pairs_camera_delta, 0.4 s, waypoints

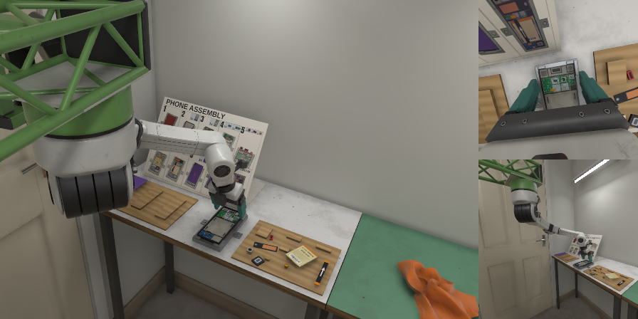R -29 155 1230, 11 66 74, 89 27 -37, 78. Base. Camera 1597, 6 -87 -50

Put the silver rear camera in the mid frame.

position x=+33 y=+20 z=-71 rotation rx=+0.4 ry=-0.6 rz=-0.3 grip=-52 | base forward=+0 left=+0 turn_left=+0.0
